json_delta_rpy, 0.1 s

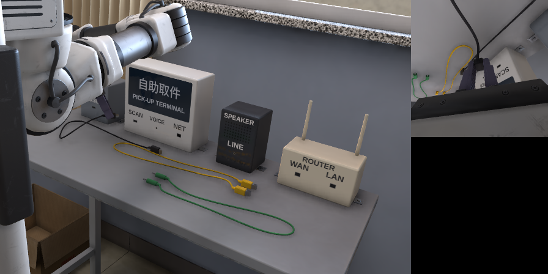R 685 359 89, 35 -25 -90, 60 80 1, 17. Camera -66 -548 531, 74 55 -39, 62 -78 10

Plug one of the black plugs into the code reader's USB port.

{"arm": {"position": {"x": -0.8, "y": 14.0, "z": -0.4}, "rotation": {"roll": 0.0, "pitch": -0.1, "yaw": 4.3}, "grip": 0.08}}
